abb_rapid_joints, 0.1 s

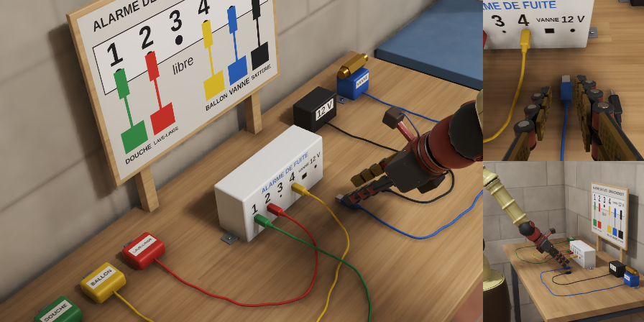R joints 23 -25 44 126 106 17 54, 486 -104 49, 68 3 -74, 4 -100 0, 30. Torso joints 88. Camera 24 617 803, 57 -54 -62, -74 -67 -9
MoveAbsJ [22.8,-25.0,44.4,125.7,106.3,17.5,54.2], vmax, fine, tool0;
g_MoveTo 29.6;
Set_torso [88.3];

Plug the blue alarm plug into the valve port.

MoveAbsJ [22.7,-25.3,44.9,125.6,106.8,17.2,53.8], vmax, fine, tool0;
